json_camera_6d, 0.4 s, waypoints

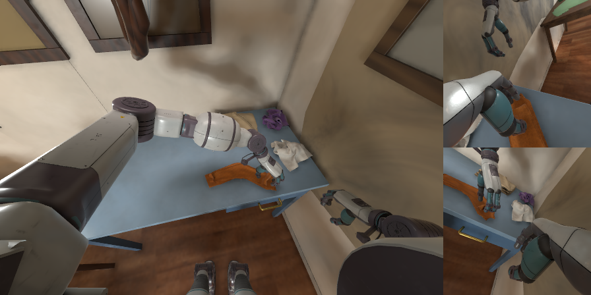R 446 261 607, -1 62 79, -3 -79 62, 46, tips 21 25 153, 30 91 155, 6 91 155. L 229 162 759, 0 61 79, -89 -36 28, 54, tips 21 -21 153, 30 -95 155, 5 -95 154. Base. Head 0 52. Camera 1541, 0 -62 -79
{"right": {"position": [0.446, 0.261, 0.607], "rotation": [-1.000, 0.021, -0.023, -0.030, -0.785, 0.618], "gripper": 0.046, "thumb": [0.021, 0.025, 0.153], "index": [0.030, 0.091, 0.155], "middle": [0.006, 0.091, 0.155]}, "left": {"position": [0.229, 0.162, 0.759], "rotation": [-0.456, 0.702, -0.547, -0.890, -0.360, 0.280], "gripper": 0.054, "thumb": [0.021, -0.021, 0.153], "index": [0.030, -0.095, 0.155], "middle": [0.005, -0.095, 0.154]}, "base": [0.000, 0.000, 0.000], "head": [0.001, 0.908]}

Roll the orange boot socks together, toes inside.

{"right": {"position": [0.446, 0.261, 0.607], "rotation": [-1.000, 0.021, -0.023, -0.031, -0.785, 0.618], "gripper": 0.046, "thumb": [0.021, 0.025, 0.153], "index": [0.030, 0.091, 0.155], "middle": [0.006, 0.091, 0.155]}, "left": {"position": [0.229, 0.174, 0.775], "rotation": [-0.456, 0.703, -0.546, -0.890, -0.360, 0.280], "gripper": 0.054, "thumb": [0.022, -0.020, 0.154], "index": [0.030, -0.095, 0.155], "middle": [0.006, -0.095, 0.154]}, "base": [0.000, 0.000, 0.000], "head": [0.003, 0.909]}
